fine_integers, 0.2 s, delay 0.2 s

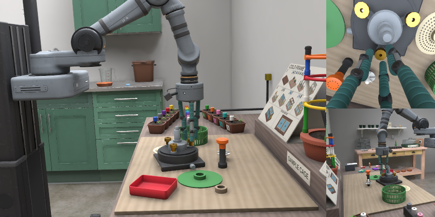R 559 3 109, 0 0 -100, -92 40 0, 31. Base. Camera 514 -1223 439, -4 98 -18, 100 4 -4
55907,253,10911,-17177,26279,10,3072,0,0,0

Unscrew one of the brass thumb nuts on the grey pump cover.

55894,246,10900,-4239,31109,8,3076,-1,-12,0
